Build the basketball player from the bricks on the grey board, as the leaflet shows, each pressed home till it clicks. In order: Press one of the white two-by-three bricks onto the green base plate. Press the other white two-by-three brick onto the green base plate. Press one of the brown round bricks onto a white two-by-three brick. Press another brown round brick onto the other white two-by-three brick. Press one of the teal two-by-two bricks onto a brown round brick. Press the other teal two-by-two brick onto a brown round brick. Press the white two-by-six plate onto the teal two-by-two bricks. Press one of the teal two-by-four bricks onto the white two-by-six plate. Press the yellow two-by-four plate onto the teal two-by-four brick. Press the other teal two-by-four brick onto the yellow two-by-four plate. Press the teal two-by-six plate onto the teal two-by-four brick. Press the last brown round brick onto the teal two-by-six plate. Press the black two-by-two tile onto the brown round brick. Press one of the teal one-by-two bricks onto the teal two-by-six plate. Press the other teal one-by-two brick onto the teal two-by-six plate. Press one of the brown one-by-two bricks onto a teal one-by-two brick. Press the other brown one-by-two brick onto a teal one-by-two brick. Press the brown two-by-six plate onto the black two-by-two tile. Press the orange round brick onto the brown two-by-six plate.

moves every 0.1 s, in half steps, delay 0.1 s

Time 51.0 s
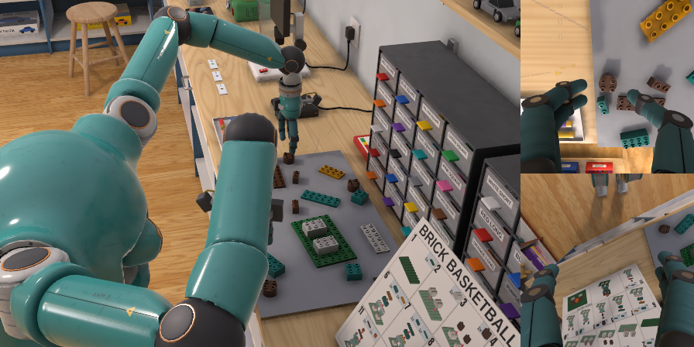C534 R496669433500600500518500598126t500425646i512574647m488574647e484628362 L518720610500600500516500401052t500535645i512466646m488465646e448635600

L499532497500502500500t500500501i500501500m500501500
L501532498t500493499i500505499m500505499
L500530500t500498500i500502500m500502500
L500522500t500493498i500506499m500506499
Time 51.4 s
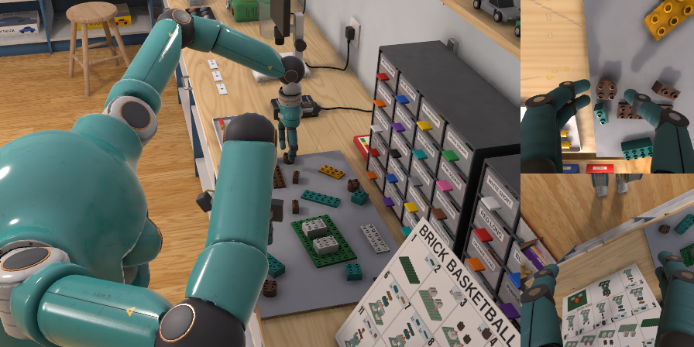C534 R496669433500600500518500598126t500425646i512574647m488574647e484628362 L518727609500600500515500401041t500529645i512471646m488471646e450637600

L500514500t500501501i500499501m500500501
L500508500
Lt500503501
Li500499500
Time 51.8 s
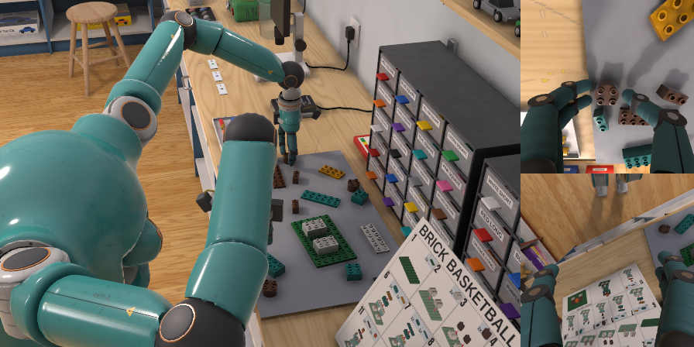C534 R496669433500600500518500598126t500425646i512574647m488574647e484628362 L517730609500600500515500401040t500529645i512472647m488472647e451638600

hold
Lt500496500i500505500m500505500
Lt500488500i500512500m500512500
Lt500488500i500512500m500512500
Lt500496499i500504499m500504499
Lt500488495i500509496m500510496
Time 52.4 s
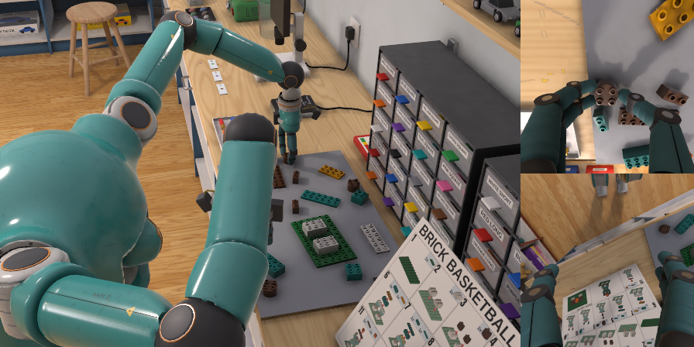C534 R496669433500600500518500598126t500425646i512574647m488574647e484628362 L517730609500600500515500401025t500522646i512479647m488479647e451638600

Lt500478490i500516493m500517493
L501496498t500473487i500520492m500521491
L501480494500498500500
L502464488500494500500i500520492m500522491
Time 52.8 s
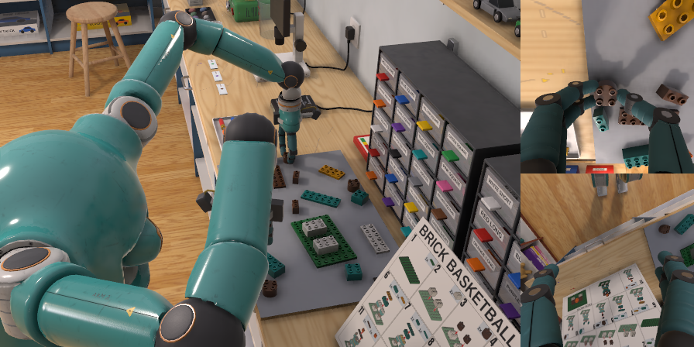C534 R496669433500600500518500598126t500425646i512574647m488574647e484628362 L517730609500600500515500401022t500520644i512481646m488480646e451638600

L506460467500478500500
L510468442500458500500
L515478420500444500500
L518486406498436499500
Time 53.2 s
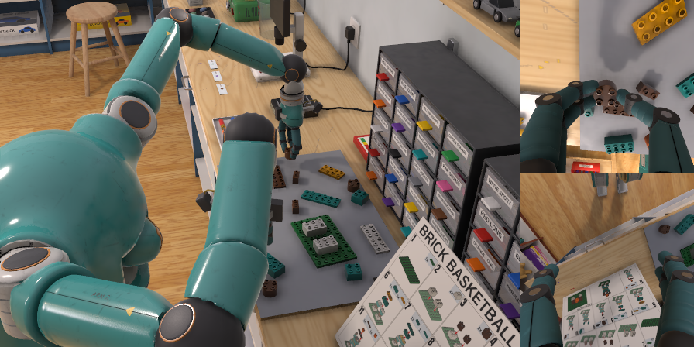C534 R496669433500600500518500598126t500425646i512574647m488574647e484628362 L519723602500600500531500405022t500520644i512481646m488480646e449636600

L519490399498432499500
L519492399500430500500
L519494399500432500500
L520492398498432499500e545512488
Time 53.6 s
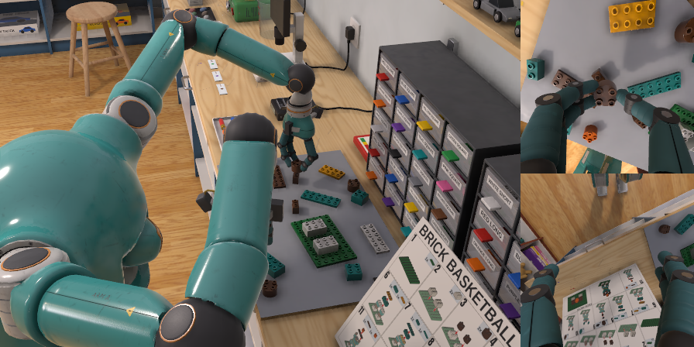C534 R496669433500600500518500598126t500425646i512574647m488574647e484628362 L523720581501600501572500430022t500520644i512481646m488480646e454638600

L517492398498430499500
L519492399499430502500
L519496399499430502500
L519494399500432500500
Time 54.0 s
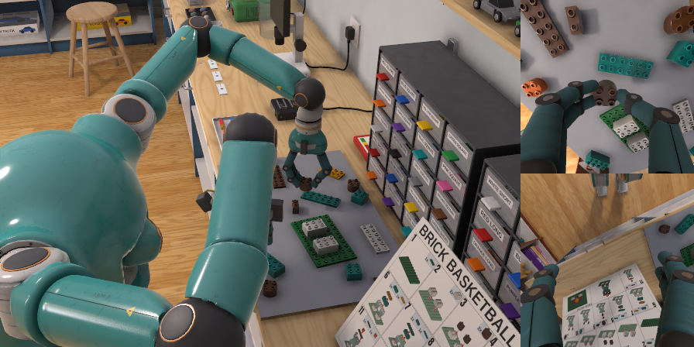C534 R496669433500600500518500598126t500425646i512574647m488574647e484628362 L527718560500600501596500473022t500520644i512481646m488480646e465641596

L517496403500434500500
L514502413500440500500e558512467
L512510439498458499500
L508516463498476499500
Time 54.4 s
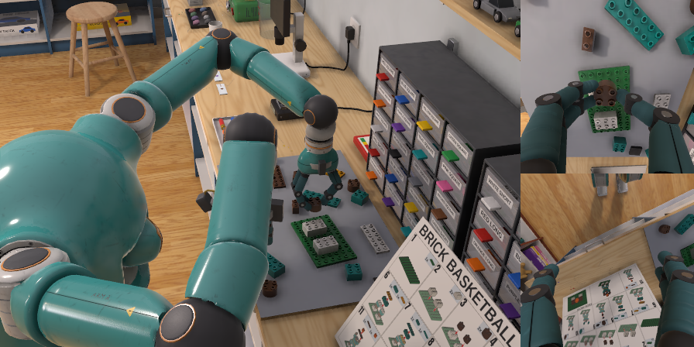C534 R496669433500600500518500598126t500425646i512574647m488574647e484628362 L530718541499600502599500516022t500520644i512481646m488480646e479645589

L503514486
L500506496
hold
hold
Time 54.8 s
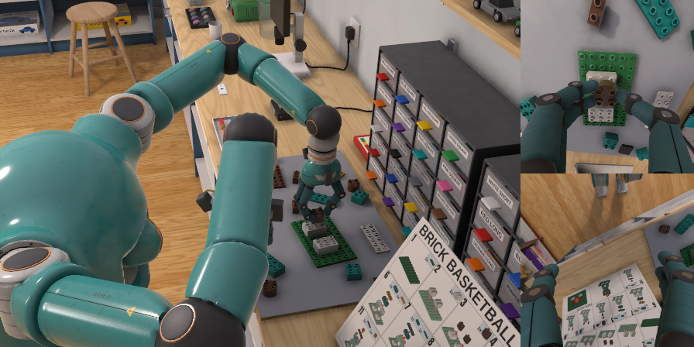C534 R496669433500600500518500598126t500425646i512574647m488574647e484628362 L531720534500600501595500531022t500520644i512481646m488480646e482647587

L501506503498500504500
L503512504497500505500
L501512503
L500508500
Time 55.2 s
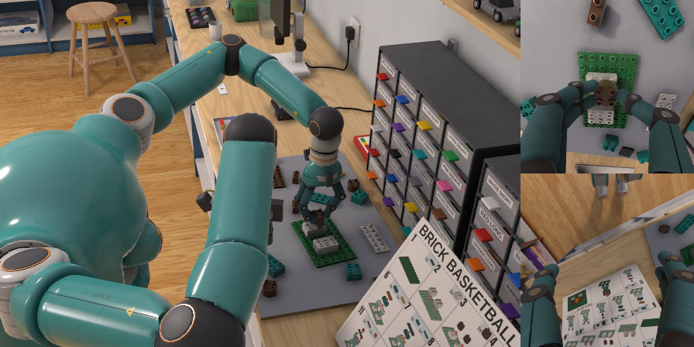C534 R496669433500600500518500598126t500425646i512574647m488574647e484628362 L532722535497600500595503531022t500520644i512481646m488480646e482647587

L500506500
L500506500
L500506500
L500506500
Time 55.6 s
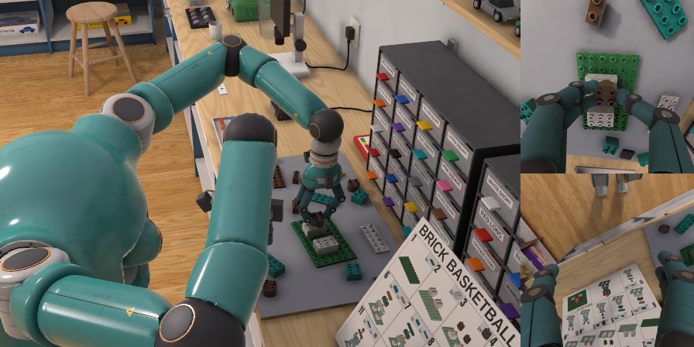C534 R496669433500600500518500598126t500425646i512574647m488574647e484628362 L531723535497600500595502531021t500520644i512482645m488480646e482648587

L500510500
L499514502
L499518502
L499518502
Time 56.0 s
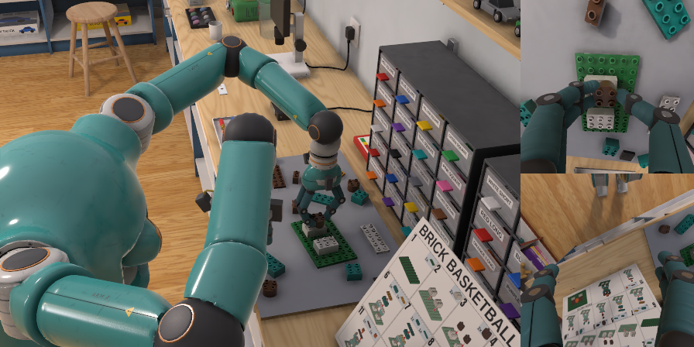C534 R496669433500600500518500598126t500425646i512574647m488574647e484628362 L531724535498600500595502531021t500519644i512482645m488480646e483648587

L499516502499500502500
L499514502
L500508500
L500500500
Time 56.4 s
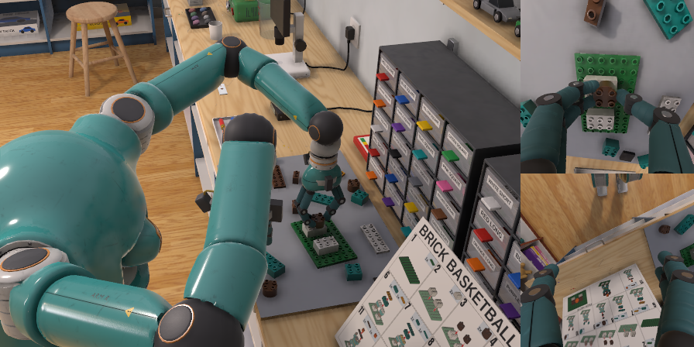C534 R496669433500600500518500598126t500425646i512574647m488574647e484628362 L531725535498600499595502531021t500519644i512482645m488480646e482649587

L500498500
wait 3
Lt500487495i500510497m500512496
Lt500499500i500501500m500501500
Lt500501500i500499500m500499500
Lt500502500i500497500m500497500
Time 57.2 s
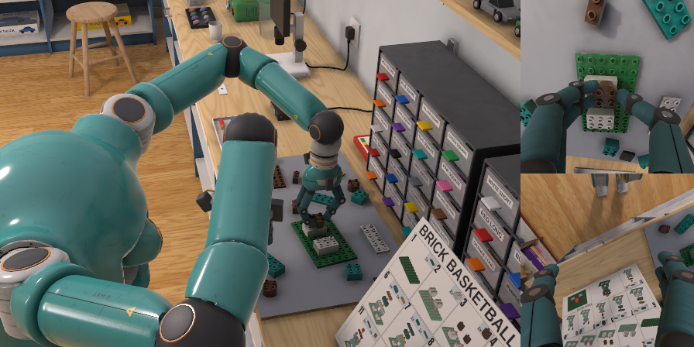C534 R496669433500600500518500598126t500425646i512574647m488574647e484628362 L532724535497600499595503531022t500520644i512481646m488480646e482649587

Lt500503500i500496500m500497500
Lt500506500i500493500m500494500
Lt500507500i500493500m500494500
Lt500505501m500496500
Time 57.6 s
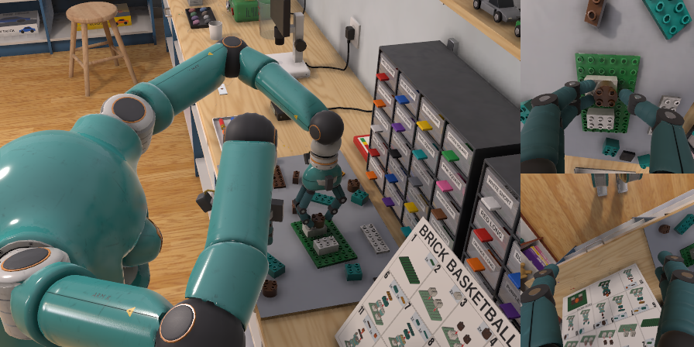C534 R496669433500600500518500598126t500425646i512574647m488574647e484628362 L531724535497600499595503531031t500524645i512477646m488475647e482649587

hold
hold
L502488501502502501500
L503462504503506499500i500500501
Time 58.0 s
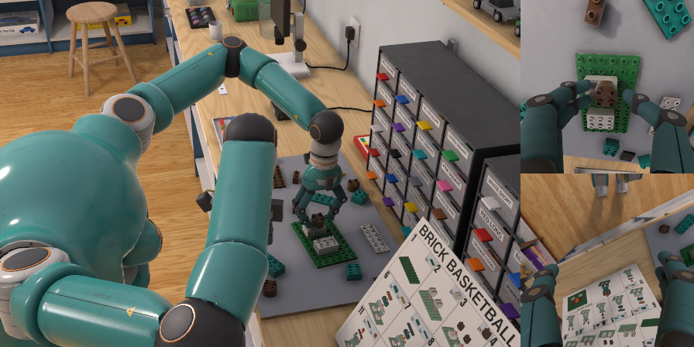C534 R496669433500600500518500598126t500425646i512574647m488574647e484628362 L531724535497600499595503531041t500529645i512472646m488472647e483649587

L515448524506516497500
L533450554512528495500
L547466579516538495500t500501500
L553484592517540493500
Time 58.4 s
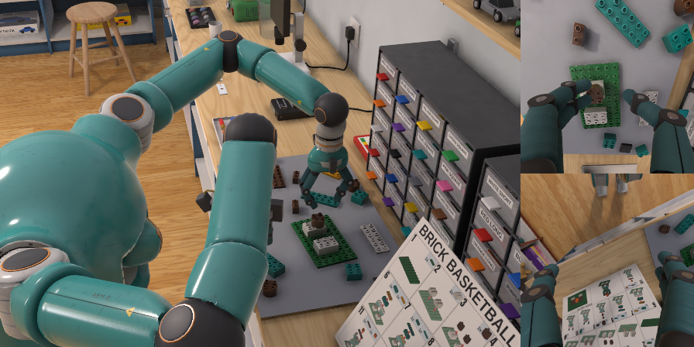C534 R496669433500600500518500598126t500425646i512574647m488574647e484628362 L535715540499600504598500519041t500529646i512471647m488472647e481645588

L557496593516540491500e491494509
L556500595515540490500e486494509
L556504595515542488500e485498510
L553512592514540487500
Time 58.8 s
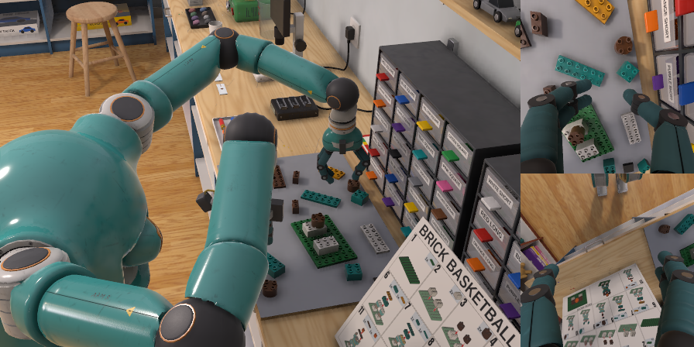C534 R496669433500600500518500598126t500425646i512574647m488574647e484628362 L549713563510598516599493485041t500530646i512472647m488472647e479644589

L544522575511534488500
L528534546509524491500
L512532520505514496500
L504518505
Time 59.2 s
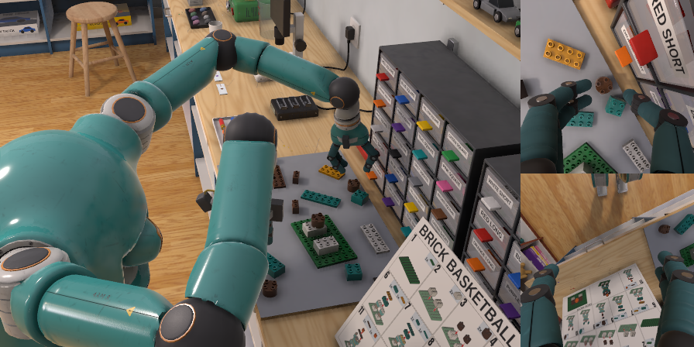C534 R496669433500600500518500598126t500425646i512574647m488574647e484628362 L557719576520596519592488463041t500530646i512472647m488472647e477646591

hold
L498500499501500498500
L498500499
hold
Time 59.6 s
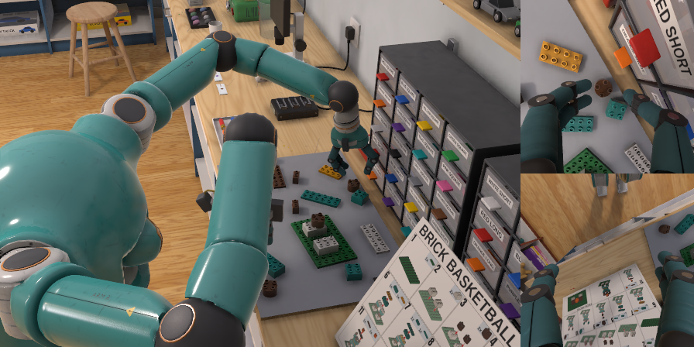C534 R496669433500600500518500598126t500425646i512574647m488574647e484628362 L557720577521596519592487462041t500530646i512472647m488472647e477647591

L500508500
L500520500
L500532500
L500540500
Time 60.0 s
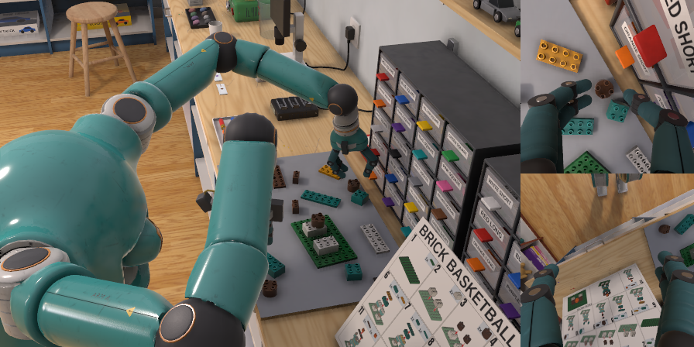C534 R496669433500600500518500598126t500425646i512574647m488574647e484628362 L557723577521596519592487462041t500530646i512472647m488472647e477647591

L500538500
L500530500
L500518500
hold
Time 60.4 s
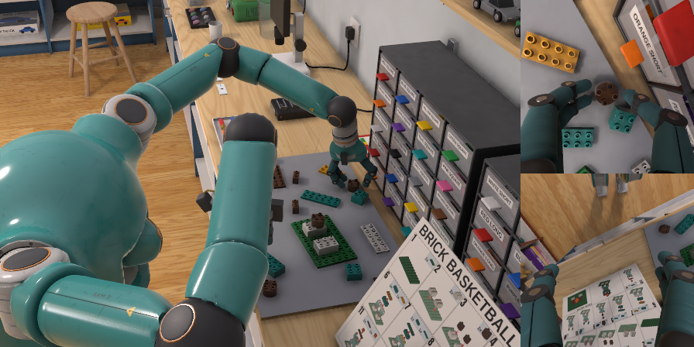C534 R496669433500600500518500598126t500425646i512574647m488574647e484628362 L557730577521596519592487462041t500530646i512472647m488472647e478650591

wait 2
Lt500491500i500509500m500508500
Lt500488500i500513500m500512500
Lt500488500
Lt500493498i500506498m500505499
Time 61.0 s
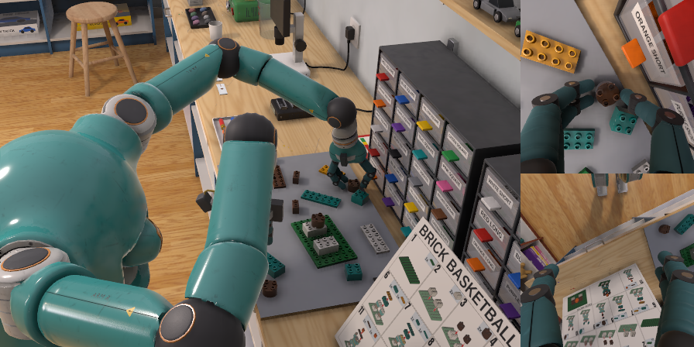C534 R496669433500600500518500598126t500425646i512574647m488574647e484628362 L557730577521596519592487462034t500526646i512475647m488475647e478651590

Lt500484493i500512495m500511496
Lt500475487i500519491m500518492
L500490500t500474487i500520491m500520491
L500468500500498500500i500521491
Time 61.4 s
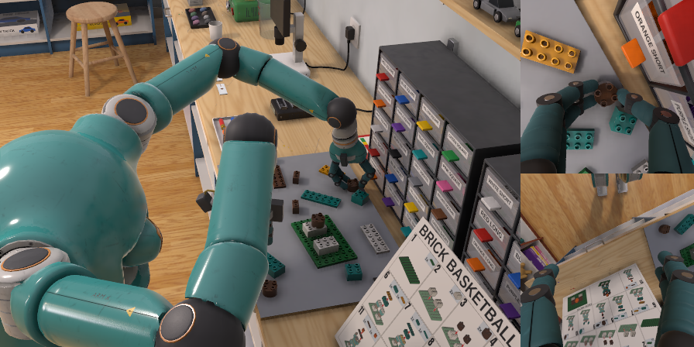C534 R496669433500600500518500598126t500425646i512574647m488574647e484628362 L557730577521596519592487462023t500521645i512480647m488479647e478651590

L499446497500486500500m500521492
L497434492500468500500
L493432474500452500500
L485434447499438502500e528478476
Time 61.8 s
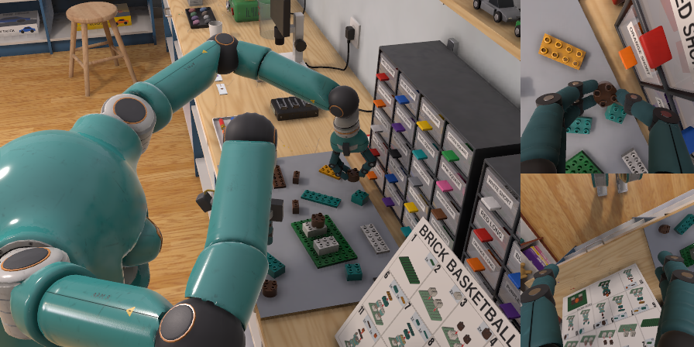C534 R496669433500600500518500598126t500425646i512574647m488574647e484628362 L557722576520596521594487469022t500519644i512480646m488479646e478648590

L477450424499432502500
L471470410500432500500
L467490404502432501500
L468498402499430502500
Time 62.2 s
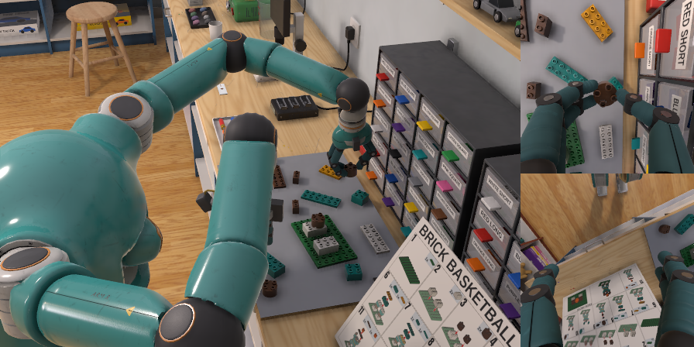C534 R496669433500600500518500598126t500425646i512574647m488574647e484628362 L552709562507596528597487519022t500519644i512480646m488479646e485645585

L468500402499430502500
L468500402500430500500
L468502402500430500500e543506448
L469506404499430502500e537506452
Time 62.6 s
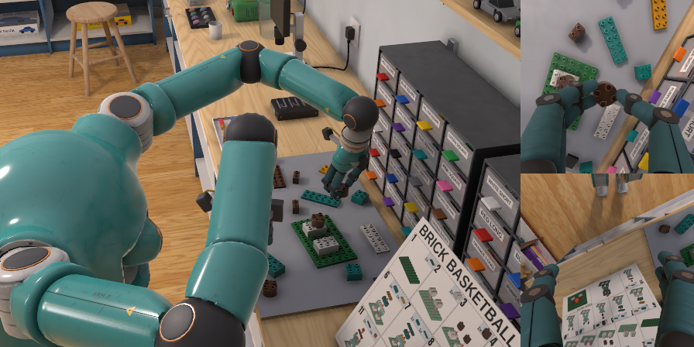C534 R496669433500600500518500598126t500425646i512574647m488574647e484628362 L545709541493596529576487564022t500519644i512480646m488479646e495647575

L472518413499432502500e532514456
L476536426500436500500
L482548448500450500500
L492546476500468500500
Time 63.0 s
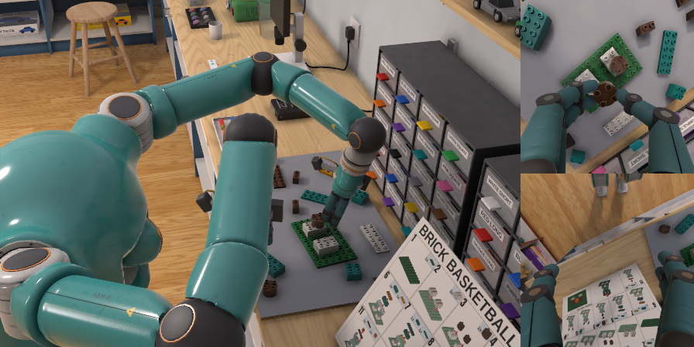C534 R496669433500600500518500598126t500425646i512574647m488574647e484628362 L538713522480595522536487592022t500519644i512480646m488479646e502650565

L497534496499482502500
L500516500
hold
hold
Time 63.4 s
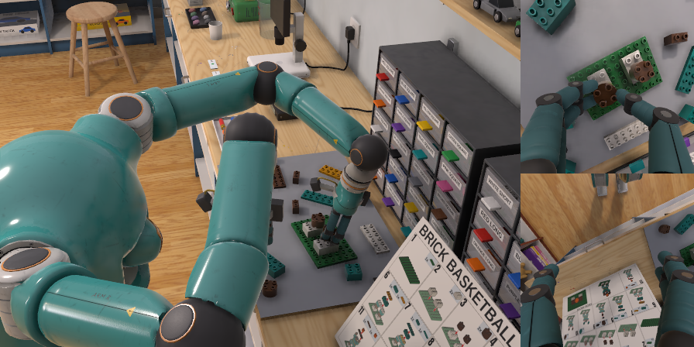C534 R496669433500600500518500598126t500425646i512574647m488574647e484628362 L537720519476595518521487597022t500519644i512480646m488479646e503654564

hold
L502506505493498496500
L502510510488496493500
L501510507489496494500
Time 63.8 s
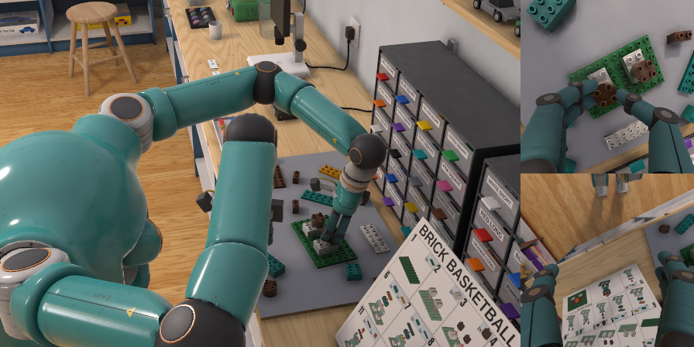C534 R496669433500600500518500598126t500425646i512574647m488574647e484628362 L537721519477596515520490598022t500519644i512480646m488479646e502654565

L501508503t500477489i500522491m500521491
L500508500
L501506498
L500506500
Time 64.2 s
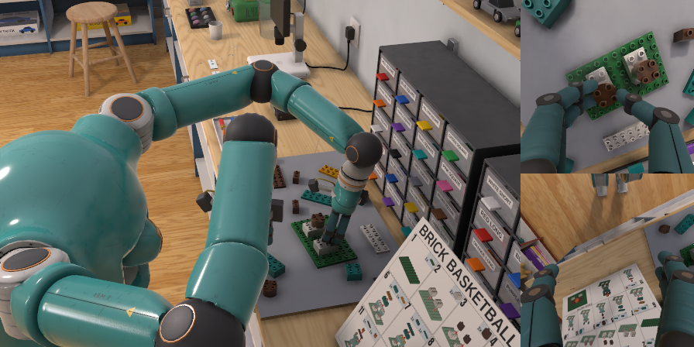C534 R496669433500600500518500598126t500425646i512574647m488574647e484628362 L537723520479597511518493598022t500519644i512480646m488480646e500655568

L500506500
L499510502
L499516502
L499518502
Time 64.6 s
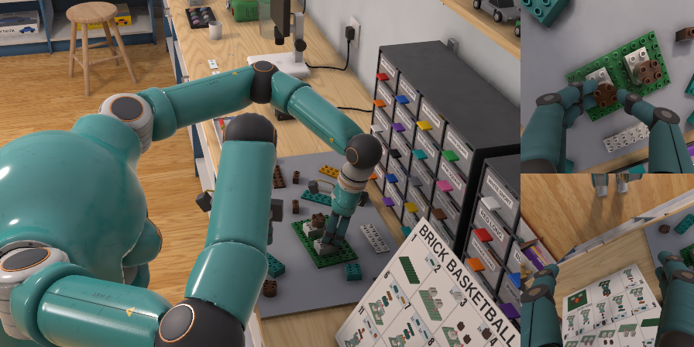C534 R496669433500600500518500598126t500425646i512574647m488574647e484628362 L537723519479597511518493598022t500520644i512481646m488480646e500655568

L498520504
L498516504
hold
L499508502
L499500502
L499500502
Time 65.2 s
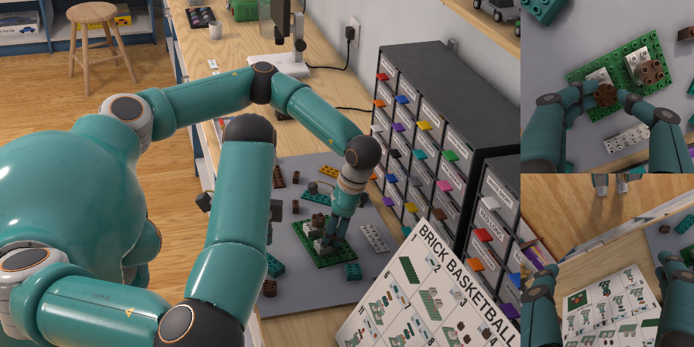C534 R496669433500600500518500598126t500425646i512574647m488574647e484628362 L537724519479597511518493598022t500520644i512481646m488480645e500656568

L499500502
L500500500
hold
Lt500482493i500516494m500515495
Lt500494498i500506498m500505498
Lt500501500i500499500m500499500
Lt500502500i500498500m500498500
Lt500503500i500497500m500497500
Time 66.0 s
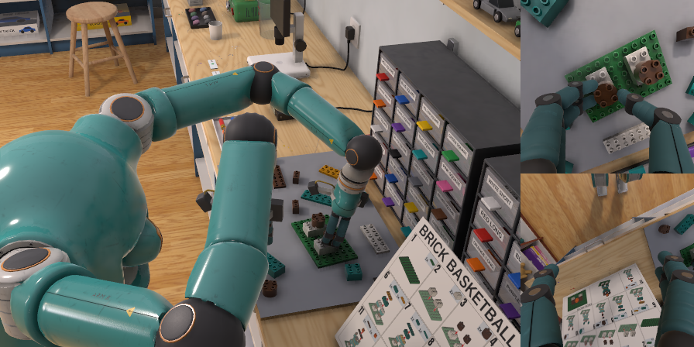C534 R496669433500600500518500598126t500425646i512574647m488574647e484628362 L537724519479597511518493598024t500521644i512480646m488479646e500656568

Lt500503500i500496500m500496500
Lt500507500i500492500m500494500
Lt500505501i500494500
Lt500504501m500497501
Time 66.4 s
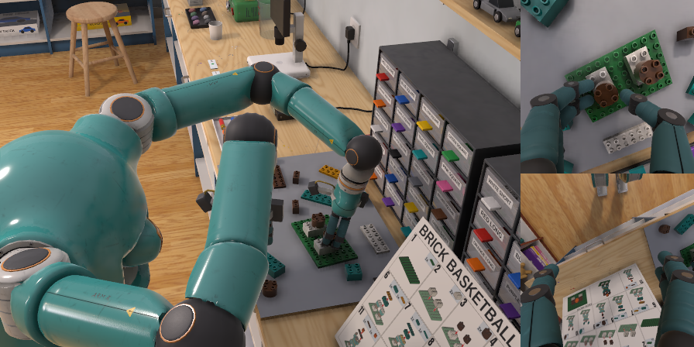C534 R496669433500600500518500598126t500425646i512574647m488574647e484628362 L537724519479597511518493598036t500527645i512474646m488474646e501656568

hold
L500496500
L499478502501502498500
L500458509499506497500
L503448533496514491500
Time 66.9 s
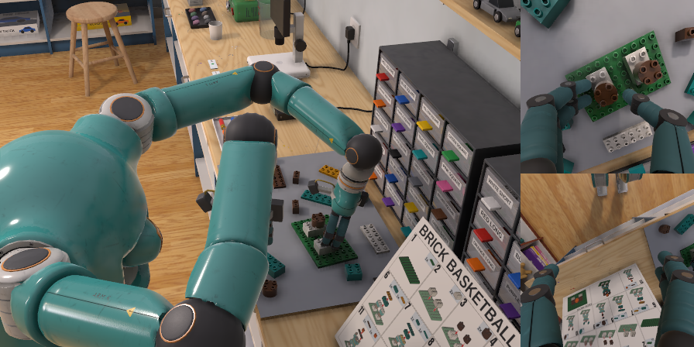C534 R496669433500600500518500598126t500425646i512574647m488574647e484628362 L537723520479597511518492598041t500529645i512471646m488471647e500655568

L505452564493520487500
L509470586492524485500
L518490593491526484500
L532500594491526484500
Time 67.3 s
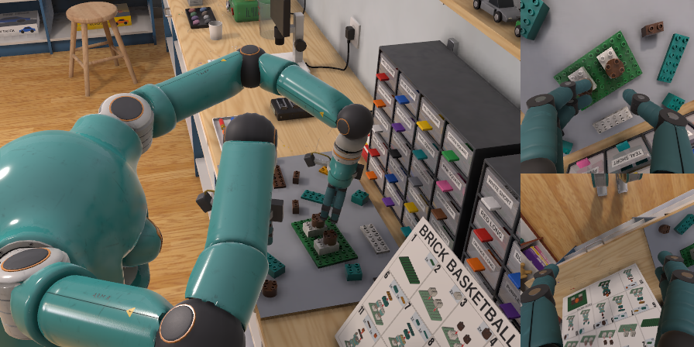C534 R496669433500600500518500598126t500425646i512574647m488574647e484628362 L538713529487599510529494596041t500529645i512471646m488471647e492649578

L545500590490526485500
L554502585490526485500e472494524
L560502579490526485500e481496515
L560510575487524486500
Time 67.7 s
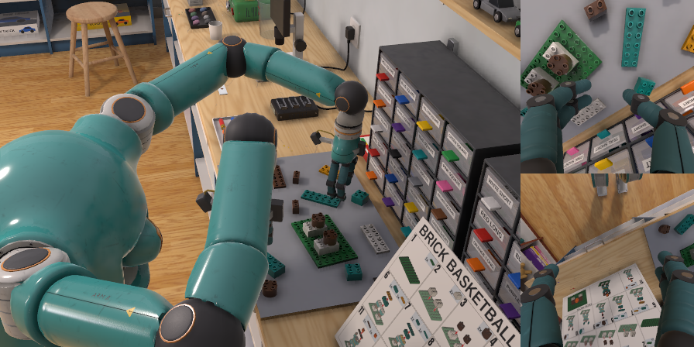C534 R496669433500600500518500598126t500425646i512574647m488574647e484628362 L546713548500600503546497589041t500529645i512471646m488471647e483648586

L555520567488524489500
L537530546491518491500
L518534521497510494500
L506522506499504497500
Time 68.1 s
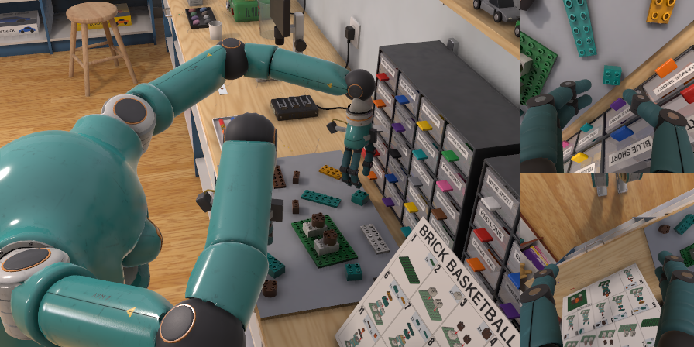C534 R496669433500600500518500598126t500425646i512574647m488574647e484628362 L559717564508599493562501579041t500529645i512471646m488472647e482650587

hold
L500500500
hold
L499502502
L499514502
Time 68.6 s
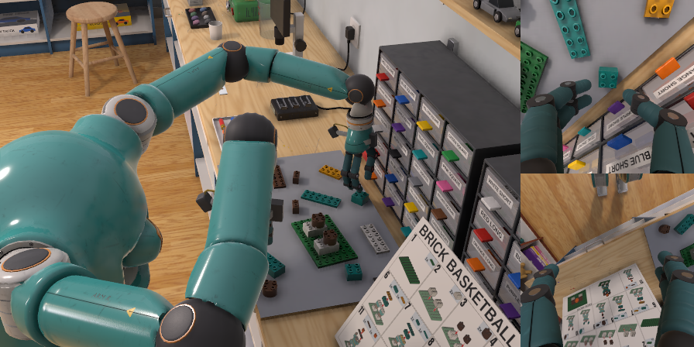C534 R496669433500600500518500598126t500425646i512574647m488574647e484628362 L560720565510599492563500578041t500529645i512471646m488472647e482652587

L501526503
L501538503498502499500
L499540502
L500534500
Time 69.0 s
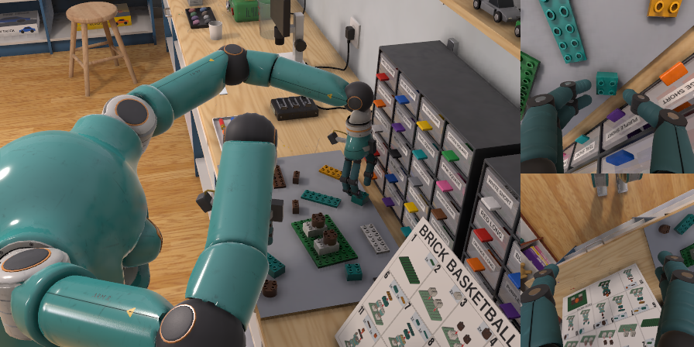C534 R496669433500600500518500598126t500425646i512574647m488574647e484628362 L560725565510599492564500577041t500529645i512471646m488472647e483654587

L500524500
L500514500
hold
hold
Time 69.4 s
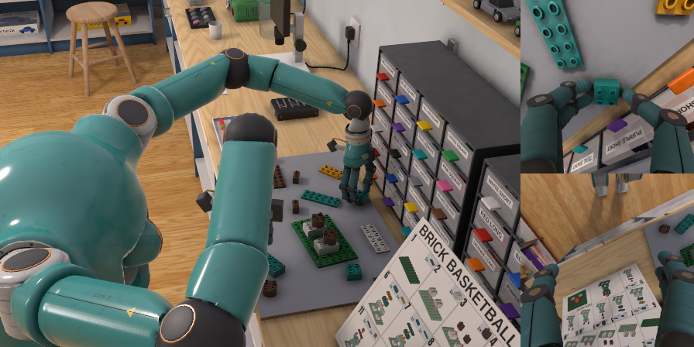C534 R496669433500600500518500598126t500425646i512574647m488574647e484628362 L560730565510599491564500577041t500529645i512471646m488472647e483656587

hold
Lt500492500i500508500m500509500
Lt500488500i500512500m500512500
Lt500489500i500512500m500511500
Lt500493498i500505499m500506498
Lt500483492i500512495m500513494
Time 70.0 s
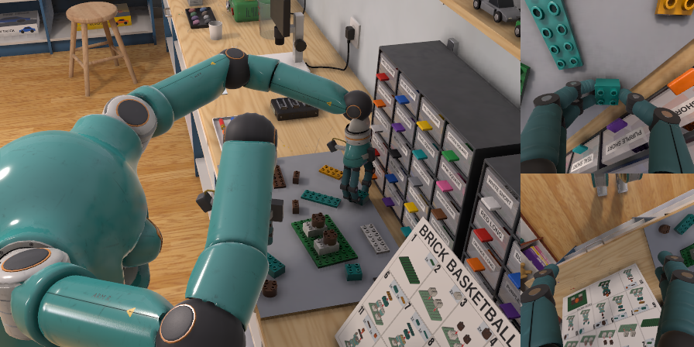C534 R496669433500600500518500598126t500425646i512574647m488574647e484628362 L560730565510599491564500577028t500523646i512478647m488478648e483656587

Lt500473486i500519491m500521490
L499490497i500520491
L496470495t500473487i500522491m500523491
L484452483501510498500i500522492
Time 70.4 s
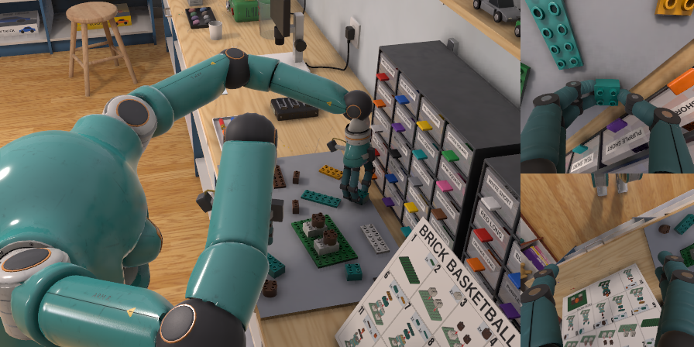C534 R496669433500600500518500598126t500425646i512574647m488574647e484628362 L560730565510599491564500577025t500521645i512478646m488479646e483656587

L466446462500522500500
L452450445500532500500
L443460436500536500500
L438466433499536502500
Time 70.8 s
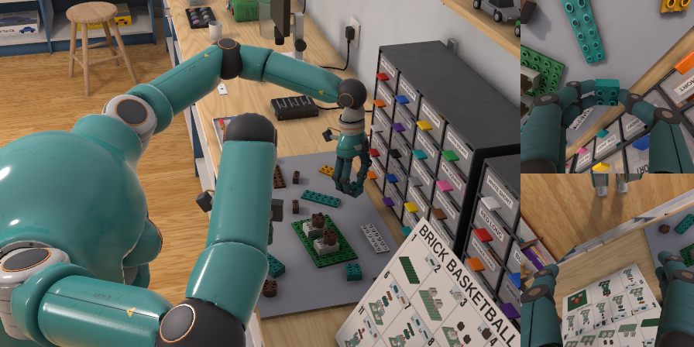C534 R496669433500600500518500598126t500425646i512574647m488574647e484628362 L555720559509599490572500570025t500521645i512478646m488479646e479650590

L439470432499534502500
L439478432499534502500
L439488432499534502500e496486503
L449502446500528500500
